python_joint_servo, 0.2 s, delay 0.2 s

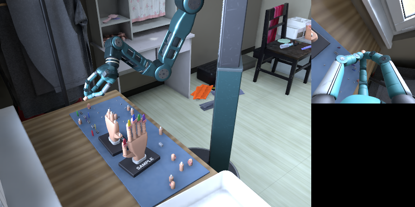R joints -30 19 117 41 -107 59, 465 328 197, 60 50 -63, 79 -49 37, 2, tips 0 -9 153, 9 5 152, -8 5 152. Torso joints 683. Base. Camera -41 1267 783, 19 -82 -53, -98 -20 -4
arm.servo_j([-0.530, 0.327, 2.035, 0.716, -1.867, 1.026])
arm.gripper.move(0.002)
arm.move_thumb(0.000, -0.009, 0.153)
arm.move_index(0.009, 0.005, 0.152)
arm.move_middle(-0.008, 0.005, 0.152)
torso.move(0.683)
base.move(0.000, 0.000, 0.000)

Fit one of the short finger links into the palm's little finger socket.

arm.servo_j([-0.587, 0.448, 1.959, 0.827, -1.851, 1.691])
arm.gripper.move(0.000)
arm.move_thumb(0.000, 0.000, 0.148)
arm.move_index(-0.001, -0.001, 0.146)
arm.move_middle(0.002, -0.001, 0.146)
